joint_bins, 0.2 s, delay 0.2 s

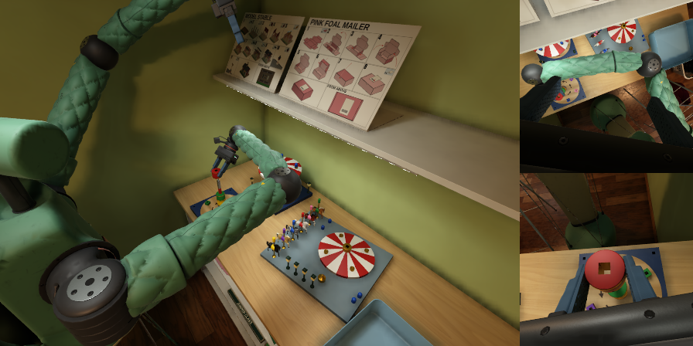R joints 90 9 -95 75 -46 99 -107, 709 161 254, -72 6 -69, 9 100 0, 43. L joints 131 22 -87 74 127 -95 18, 740 -29 834, 12 -33 -94, -71 -69 15, 110. Torso joints 731. Base. Camera 88 -685 968, 60 55 -58, 66 -75 -4

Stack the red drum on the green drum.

127 127 124 127 125 126 124 77 128 128 128 129 128 129 128 255 130 128 128 128
